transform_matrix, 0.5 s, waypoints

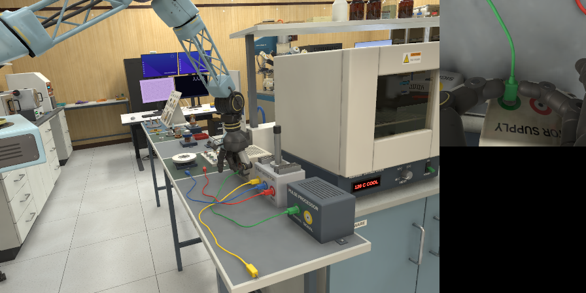R 801 -20 897, 8 0 -100, 17 99 2, 16, tips 0 -22 157, 30 95 176, 0 17 160, -30 94 176. Camera 99 -828 1308, 59 76 -27, 78 -62 -8
matrix: -0.982 0.171 0.083 0.801 0.172 0.985 0.003 -0.020 -0.081 0.017 -0.997 0.897; gripper: 0.016; thumb: 0.000 -0.022 0.157; index: 0.030 0.095 0.176; middle: 0.000 0.017 0.160; ring: -0.030 0.094 0.176

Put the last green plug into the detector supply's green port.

matrix: -0.959 0.252 0.132 0.787 0.249 0.968 -0.032 -0.016 -0.136 0.002 -0.991 0.892; gripper: 0.027; thumb: 0.000 -0.027 0.158; index: 0.030 0.120 0.161; middle: 0.000 0.025 0.160; ring: -0.030 0.122 0.159
